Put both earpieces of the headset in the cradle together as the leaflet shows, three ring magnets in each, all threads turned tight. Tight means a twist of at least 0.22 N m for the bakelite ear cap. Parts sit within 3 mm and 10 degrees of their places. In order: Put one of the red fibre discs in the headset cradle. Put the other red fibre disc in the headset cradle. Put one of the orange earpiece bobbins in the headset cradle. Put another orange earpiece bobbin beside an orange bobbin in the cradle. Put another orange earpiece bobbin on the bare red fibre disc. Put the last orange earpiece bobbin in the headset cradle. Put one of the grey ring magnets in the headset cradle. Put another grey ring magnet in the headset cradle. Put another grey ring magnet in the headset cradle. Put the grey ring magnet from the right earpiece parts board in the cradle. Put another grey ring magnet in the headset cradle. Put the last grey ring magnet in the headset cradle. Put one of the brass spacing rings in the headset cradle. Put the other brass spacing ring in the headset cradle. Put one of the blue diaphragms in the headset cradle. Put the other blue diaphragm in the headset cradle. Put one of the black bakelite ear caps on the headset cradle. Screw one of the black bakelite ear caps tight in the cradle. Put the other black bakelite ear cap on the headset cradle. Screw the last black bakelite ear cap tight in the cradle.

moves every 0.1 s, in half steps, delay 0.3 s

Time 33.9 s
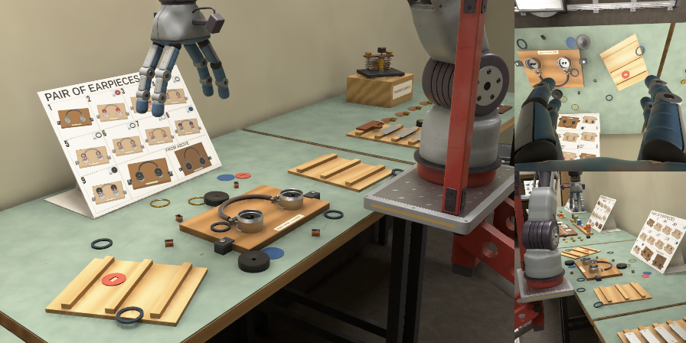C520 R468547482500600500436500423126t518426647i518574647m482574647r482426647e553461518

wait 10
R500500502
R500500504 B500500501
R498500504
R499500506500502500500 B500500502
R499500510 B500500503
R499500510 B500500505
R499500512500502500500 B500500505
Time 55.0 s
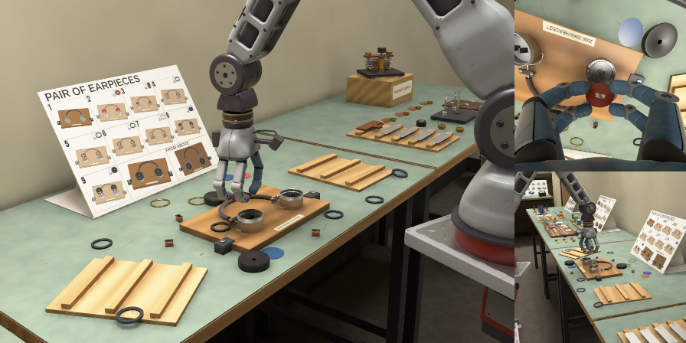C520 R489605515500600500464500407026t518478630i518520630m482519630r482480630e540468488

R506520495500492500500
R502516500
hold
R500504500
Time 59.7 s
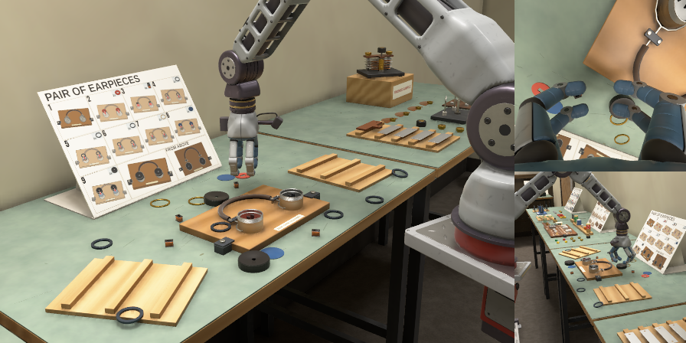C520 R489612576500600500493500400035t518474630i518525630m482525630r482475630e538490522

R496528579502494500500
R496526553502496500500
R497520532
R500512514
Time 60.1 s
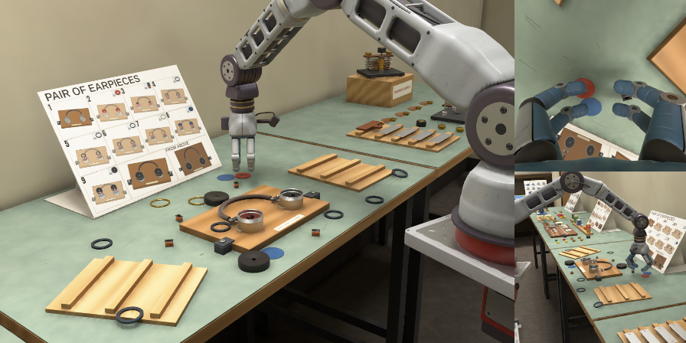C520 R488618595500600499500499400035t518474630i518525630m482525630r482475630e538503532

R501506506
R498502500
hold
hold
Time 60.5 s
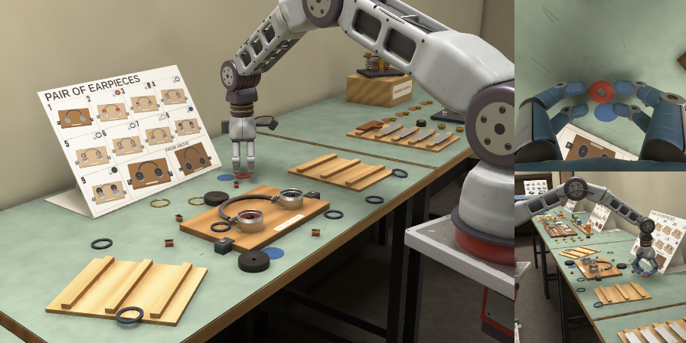C520 R487622602500600500501500400035t518474630i518525630m482525630r482475630e537512537

hold
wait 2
R498504498
R496506496
R494506497
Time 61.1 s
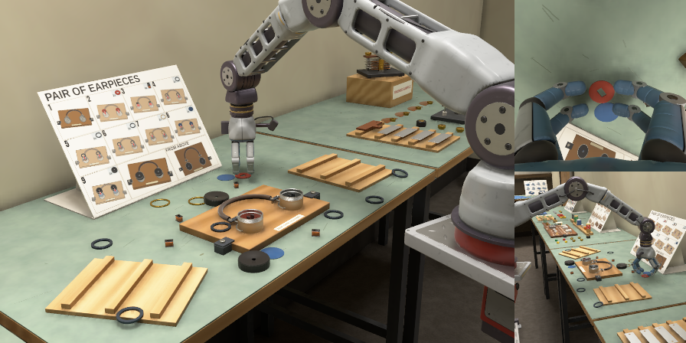C520 R487622602500600500501500400035t518474630i518525630m482525630r482475630e537512537

R496506498
R498508500
R500508500
R500508500
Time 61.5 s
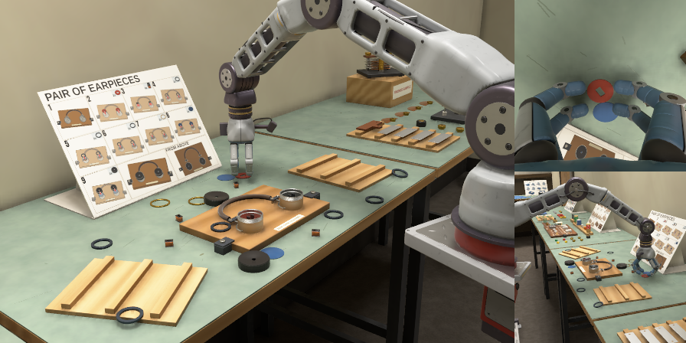C520 R486623601500600500501500400035t518474630i518525630m482525630r482475630e536513537

R500508500
R500508500
R500508500
R500508500
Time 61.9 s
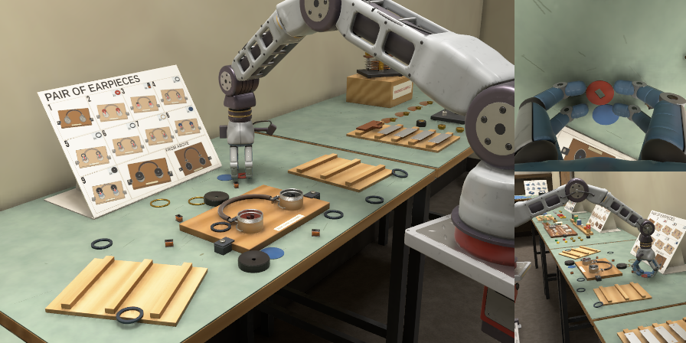C520 R486625601500600500501500400035t518474630i518525630m482525630r482475630e536514537

R500500500m500501501
Ri500500501m500501502
hold
hold
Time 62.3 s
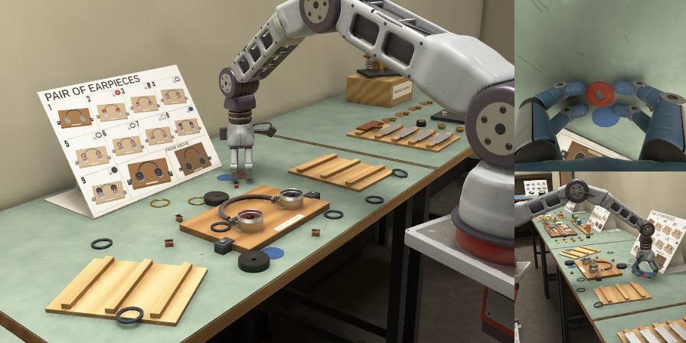C520 R486626601500600500501500400035t518474630i518525630m482525629r482475630e536514537

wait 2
Rt500501500i500499499m500500501
Rt500505501i500495500m500496501r500504501
hold
Rt500504500i500495500m500495500r500505500
Rt500503500i500495500m500495501r500505500
Rt500499499i500497499m500499500r500502499
Rt500499499r500501499
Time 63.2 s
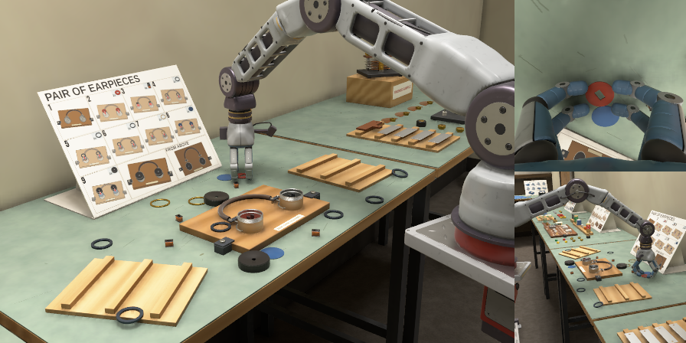C520 R486626601500600500501500400028t518478631i518522631m482522630r482478631e536514537

Ri500498498m500500499
hold
hold
R500494498
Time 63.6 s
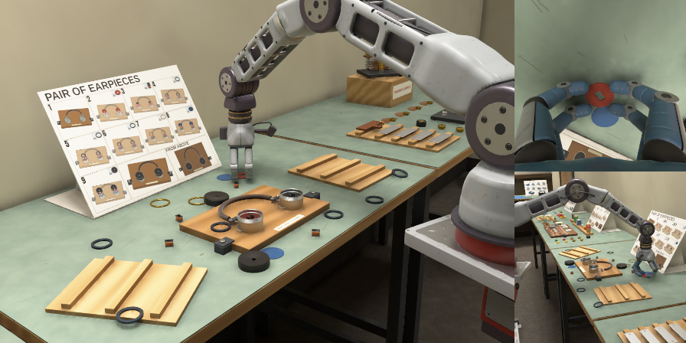C520 R486626601500600500501500400026t518478630i518520631m482519630r482480630e536514537

R503486494
R509470473500498500500
R517458450500494500500
R524450423500490500500
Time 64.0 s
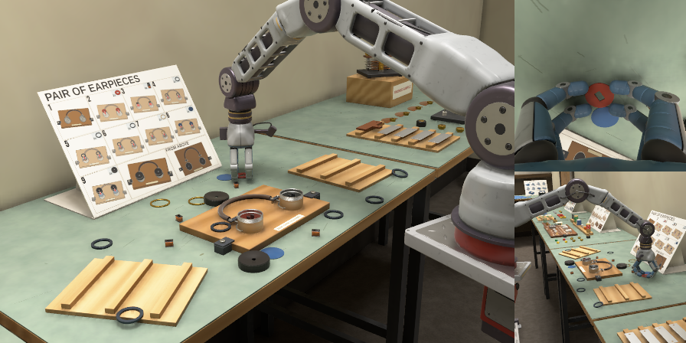C520 R486625601500600500501500400027t518478630i518520630m482519630r482479630e536514537

R532452406500486500500
R535456396500484500500
R537460393498482498500
R539464391498480498500
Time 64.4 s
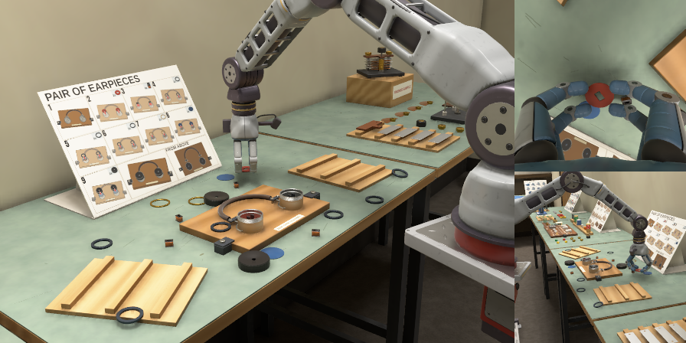C520 R490616588499600500507500400027t518478630i518520630m482519630r482479630e540495527

R539468391498480498500
R539474393500482500500
R537478397500484500500
R535486412498488498500
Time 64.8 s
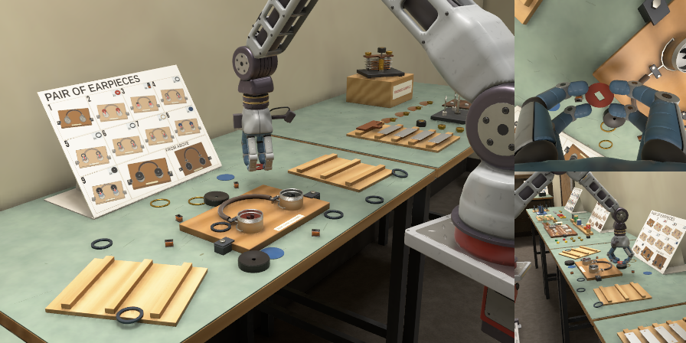C520 R498608568500600501518501402027t518478630i518520630m482519630r482479630e544481517

R530494428498492498500
R523502451
R517506472498498500500
R509508489
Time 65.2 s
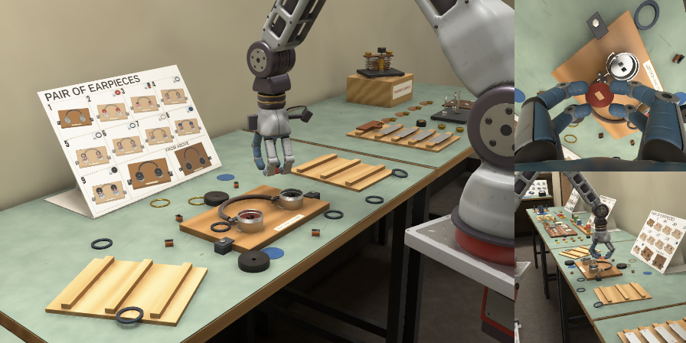C520 R506604544500600501530501405027t518478630i518520630m482519630r482479630e551467502

hold
R500502500
hold
R500502500
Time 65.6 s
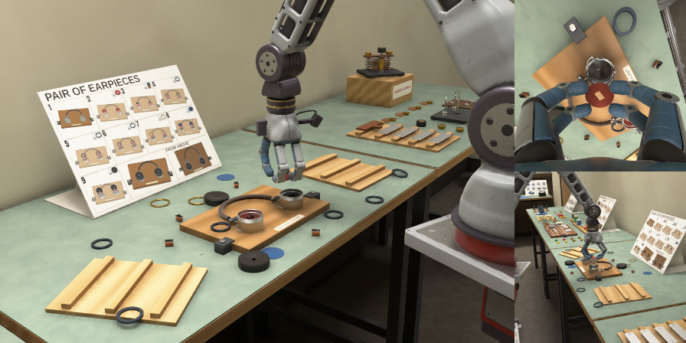C520 R509605539500600500532500405027t518478630i518520630m482519630r482479630e551466500

hold
hold
hold
R504502500
R508504501
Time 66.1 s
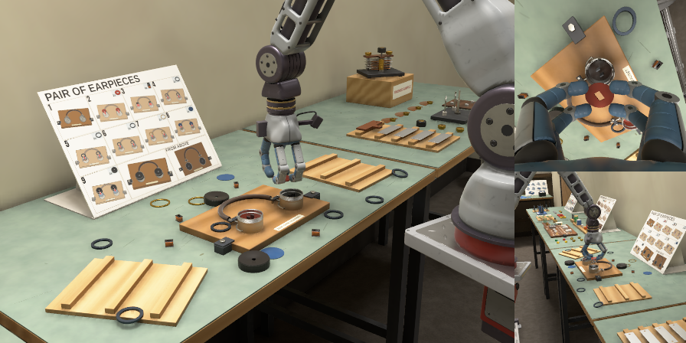C520 R510605538500600500532500405027t518478630i518520630m482519630r482479630e551466501

R517512506
R523520508
R521528508
R515530504
R508526501
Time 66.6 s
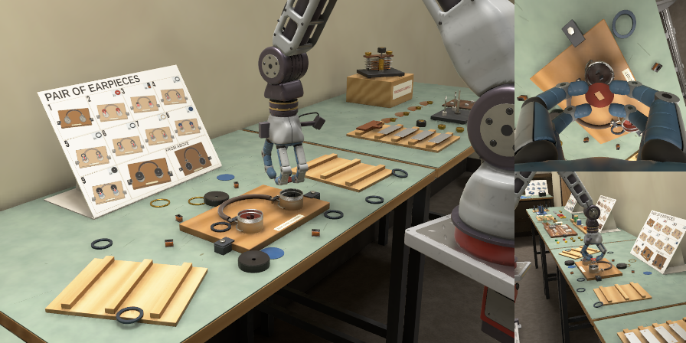C520 R511606539500600500532500405027t518478630i518520630m482519630r482479630e551467501

R504518500
R500510502
hold
hold
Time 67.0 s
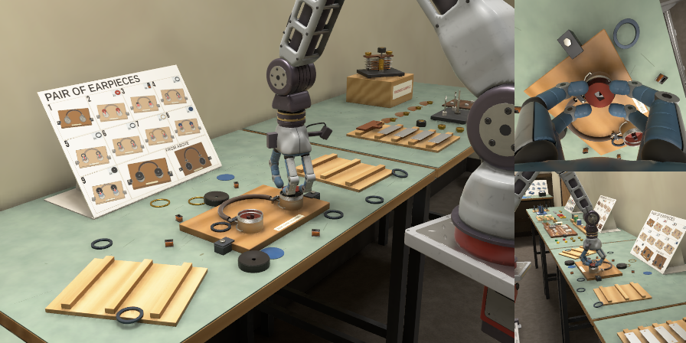C520 R515613540500600500532500405027t518478630i518520630m482519630r482479630e550470505

hold
Ri500500499m500501500r500500499
Rt500499500i500502500m500503501r500498500
Ri500504501m500505501r500497501
Rt500498501i500504501r500497501
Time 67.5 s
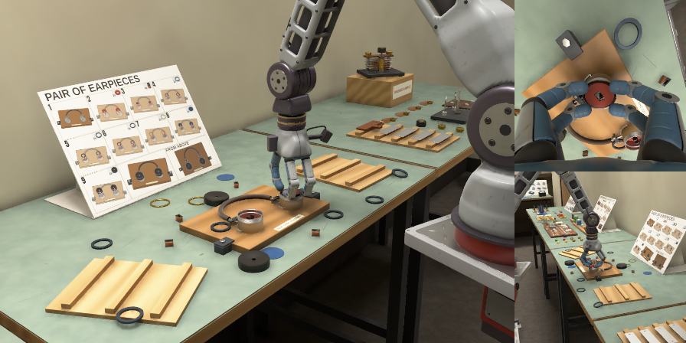C520 R515613540500600500532500405027t518478630i518520630m482519630r482479630e550470506

hold
Rt500499500
hold
hold
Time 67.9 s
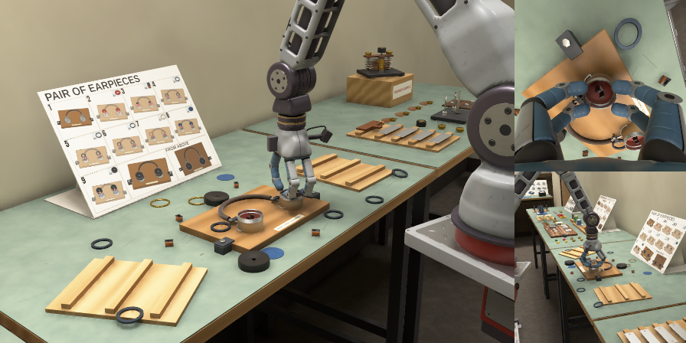C520 R515613540500600500532500405032t518476630i518524631m482524631r482476631e550470506

hold
R500494498
R503488494t500502500i500498500m500498500r500502500
R512478477500506500500t500506500i500495500m500495500r500505500
R524474457500514500500
R535484436500528500500t500500499i500499500m500499500r500501500
R542500423500540500500t500500499i500498499m500498499r500502499
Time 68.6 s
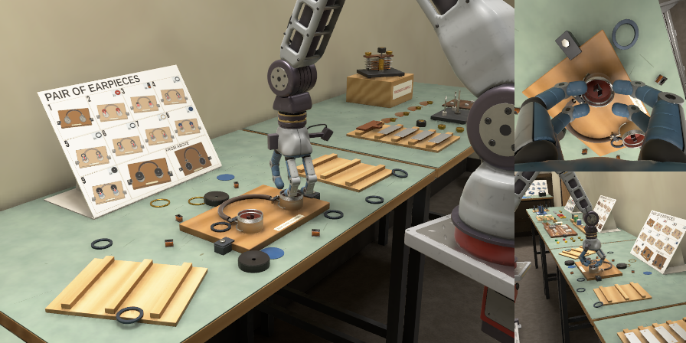C520 R516611538500600500530500405029t518478630i518522631m482523631r482478631e551468503

R542514421500544500500t500500501i500499500m500498500r500501500
R538524427500544500500t500500501i500498499m500498499r500503499
R532536438498536498500t500501500i500497499m500497499r500503499
R525540453498524500500i500499500m500500501r500501500
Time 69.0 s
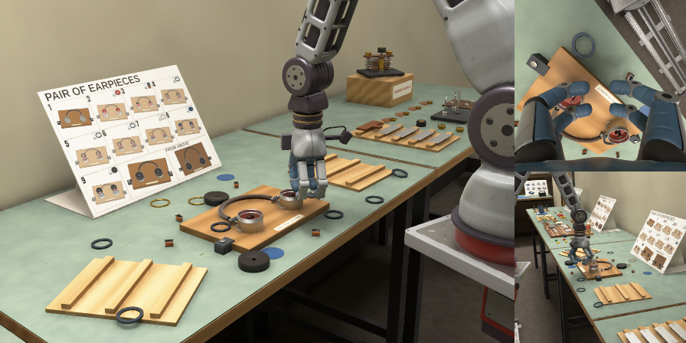C520 R524610523499600501504501400024t518480630i518520630m482520630r482481630e555462495

R515536472500514500500t500502500i500498500m500498500r500502500
R509526487i500501501m500501501r500499501
R502516496
R500506500
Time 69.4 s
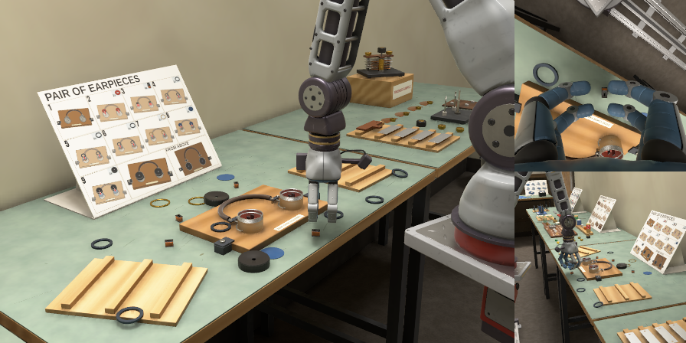C520 R530617513500600500485500401021t518481630i518518630m482518630r482483630e552464495

hold
hold
hold
hold
hold
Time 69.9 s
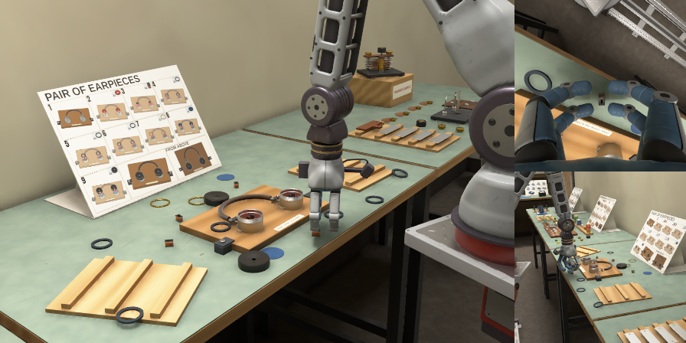C520 R530620512500600500484500401021t518482630i518518630m482519631r482482631e549466497

R498504500
R498508498
R498514498500502500500
R500518498
R498518500
R500514500
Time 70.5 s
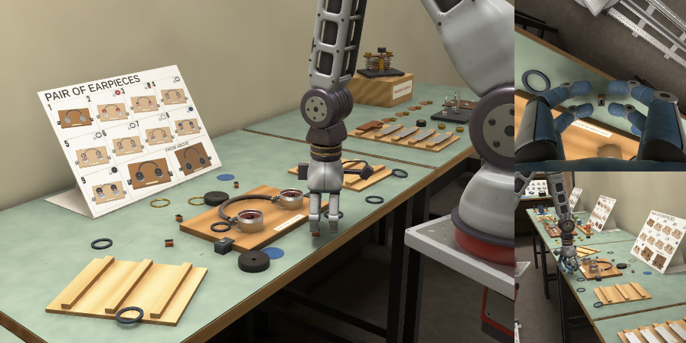C520 R530621512500600500484500401021t518482630i518518630m482519631r482482631e548466497

R500508500
R500504500
hold
hold
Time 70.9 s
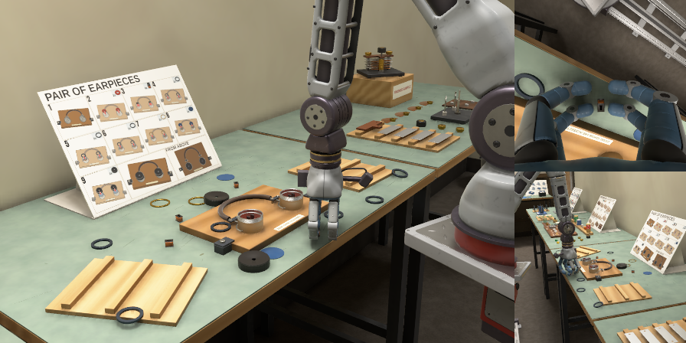C520 R530625512500600500483500401021t518482630i518518630m482519631r482482631e545469499

Rt500502500i500498500m500498500r500502500
Rt500505500i500495500m500495500r500505500
hold
Rt500504500i500495500m500495500r500505500
Rt500503500i500495500m500495500r500505500
Rt500503500i500495500m500495500r500505500
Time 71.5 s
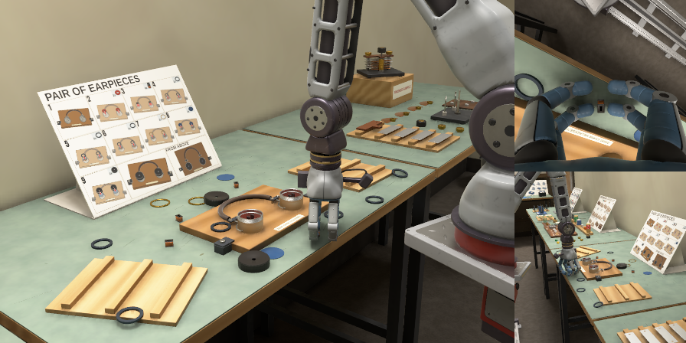C520 R530625512500600500483500401015t518485630i518516631m482516631r482485631e545470500

Rt500503500i500495500m500499500r500501500
Rt500503500i500495500m500501499
Rt500504500i500495500m500501499r500500499
Rt500504500i500496500
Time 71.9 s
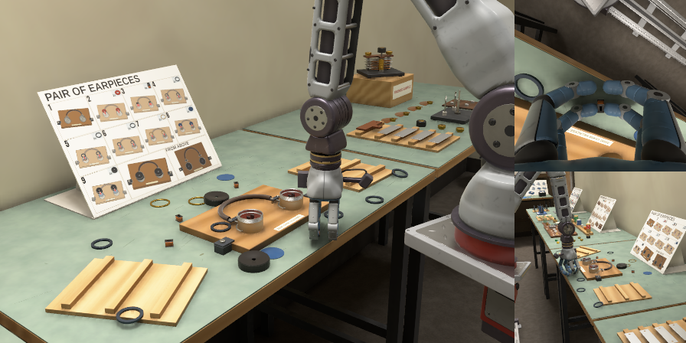C520 R530625512500600500483500401007t518489631i518511631m482512631r482488631e545470500

Rt500504500
Rt500500499i500498499m500498499r500502499
Rt500500498i500497497m500496498r500504498
Rt500501498i500495497r500505498
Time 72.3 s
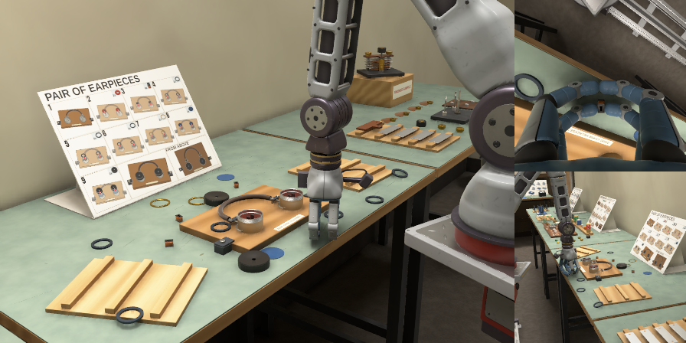C520 R530625512500600500483500401000t518493631i518506631m482514631r482488631e545470500

Ri500496498m500496499
hold
hold
R500494500
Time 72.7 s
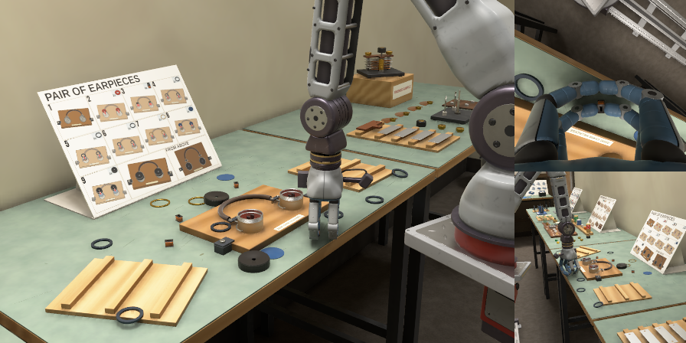C520 R530625512500600500483500401000t518492630i518505630m482513630r482489630e545470500

R498484502
R491468513500504500500
R485452528500510500500
R475446545500520500500
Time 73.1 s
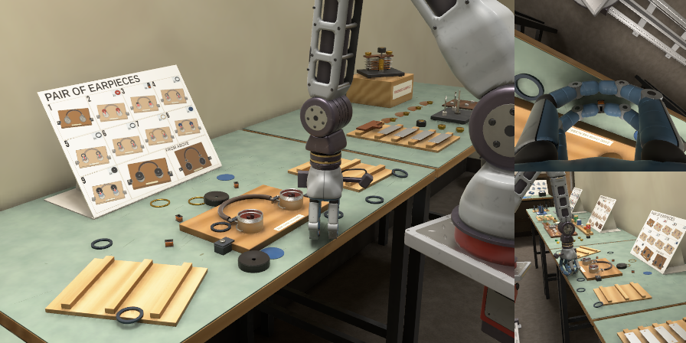C520 R530624512500600500483500401000t518492630i518505630m482513631r482490630e546468499

R464448560500530500500
R457456571500536500500
R456462575500536500500
R456470575500536500500
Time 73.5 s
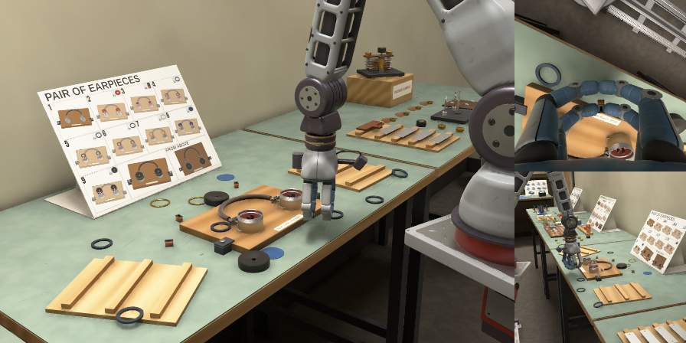C520 R525614519500600500472500404000t518492630i518505630m482513631r482490630e553463496

R458476573500532500500t500501499i500498498
R461484567500526500500
R468492556500518500500
R480500538500510500500i500498499
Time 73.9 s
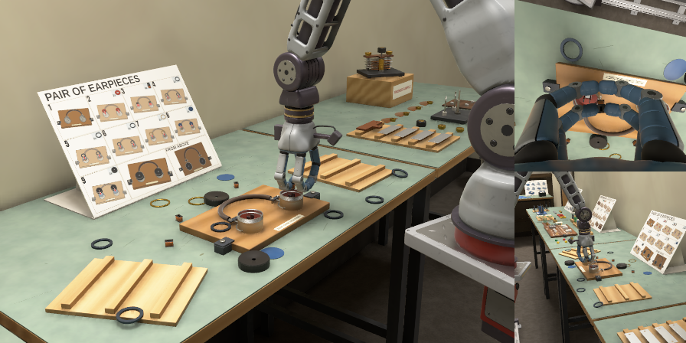C520 R517607533500600500450500413000t518492630i518505630m482513631r482490630e554464499

R489504525
R495504513
R500504502
hold
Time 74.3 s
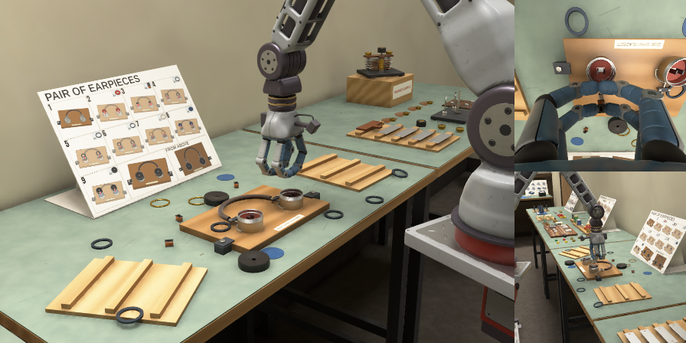C520 R510605545500600499438500421000t518492630i518505630m482513631r482490630e552468504

hold
hold
hold
hold
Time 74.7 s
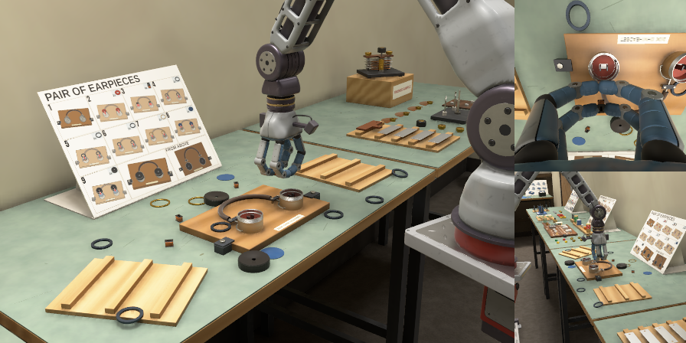C520 R510605546500600500438500421000t518492630i518505630m482513631r482490630e551469505

R502502498
R508504495
R517506486
R526510479
R531514474500502500500
R531518474
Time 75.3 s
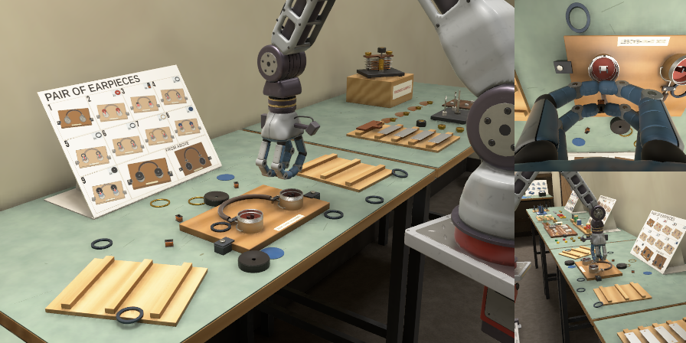C520 R512606545500600500438500421000t518492630i518505630m482513631r482490630e552468504

R526522481500502500500i500497499
R517526488500502500500
R509524493500502500500
R504518498
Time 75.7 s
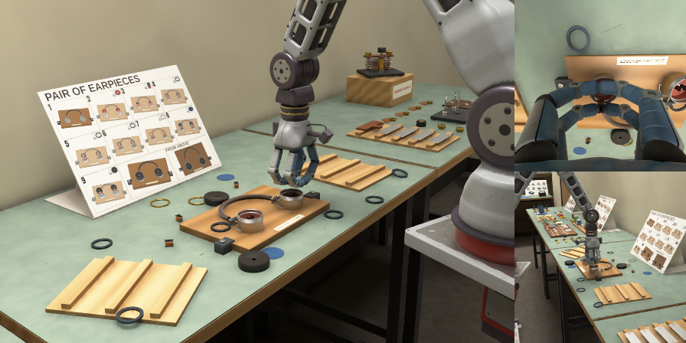C520 R517609540500600500437500422000t518492630i518505630m482513631r482490630e553467504

R500510500
R500504500
hold
R500500500i500498499
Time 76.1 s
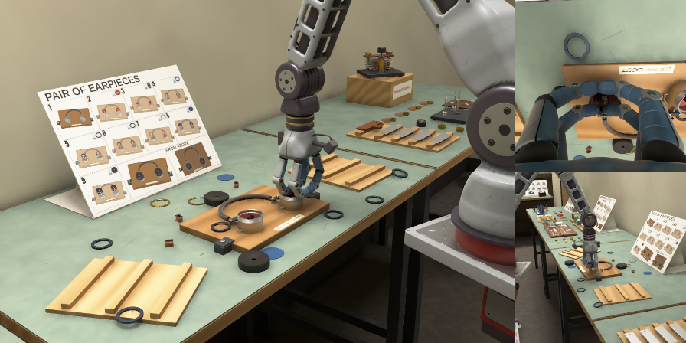C520 R519614539500600500436500423000t518492630i518505630m482513631r482490630e552469505

Rt500499500i500501499m500498499r500501499
Rt500495500i500507500m500501499r500498500
Rt500492501i500511500m500503500r500495500
Ri500510501
Rt500497500i500506500r500495500
Ri500502500r500496501
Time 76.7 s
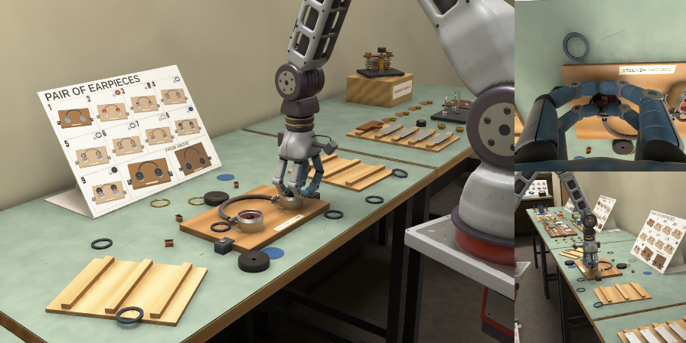C520 R519614539500600500436500423000t518490630i518506630m482513631r482489630e551469506

hold
hold
hold
R500494500t500497500i500503500m500503500r500495501
